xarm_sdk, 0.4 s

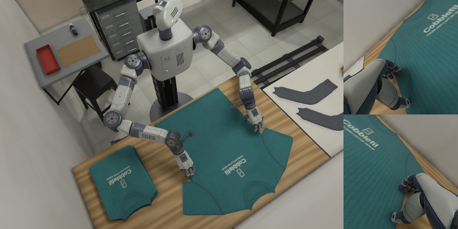R 646 -216 28, 0 0 -100, 100 6 0, 64, tips 15 8 124, 21 86 126, 4 86 125, -12 87 122, -28 89 109. L 619 227 28, 0 0 -100, -100 -6 0, 64, tips 15 -7 124, 21 -87 126, 4 -86 125, -12 -87 122, -27 -89 109. Base. Camera 1010 -385 1322, -47 17 -87, 47 88 -9
right.set_servo_cartesian([646.4, -215.9, 27.7, -179.7, 0.1, 93.4])
right.set_gripper_position(563)
right.move_thumb(15.2, 7.7, 124.5)
right.move_index(21.0, 86.3, 125.6)
right.move_middle(4.1, 86.2, 125.3)
right.move_ring(-12.4, 87.1, 121.7)
right.move_little(-27.7, 89.3, 109.2)
left.set_servo_cartesian([618.6, 227.0, 28.3, 179.9, 0.2, -86.5])
left.set_gripper_position(568)
left.move_thumb(15.2, -7.2, 124.3)
left.move_index(21.0, -86.5, 125.7)
left.move_middle(4.1, -86.1, 125.3)
left.move_ring(-12.5, -87.3, 121.6)
left.move_little(-27.5, -89.5, 109.1)
base.move(0.0, 0.0, 0.0)

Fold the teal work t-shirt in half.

right.set_servo_cartesian([646.5, -215.7, 14.3, -179.7, 0.0, 93.4])
right.set_gripper_position(565)
right.move_thumb(15.4, 7.4, 124.5)
right.move_index(20.9, 86.5, 125.7)
right.move_middle(4.1, 86.4, 125.3)
right.move_ring(-12.4, 86.7, 121.7)
right.move_little(-27.7, 89.3, 109.3)
left.set_servo_cartesian([618.6, 226.9, 15.1, 179.9, 0.2, -86.5])
left.set_gripper_position(570)
left.move_thumb(15.3, -6.9, 124.3)
left.move_index(20.9, -86.7, 125.7)
left.move_middle(4.1, -86.3, 125.3)
left.move_ring(-12.5, -87.1, 121.6)
left.move_little(-27.1, -89.4, 108.9)
base.move(0.0, -0.2, 0.0)
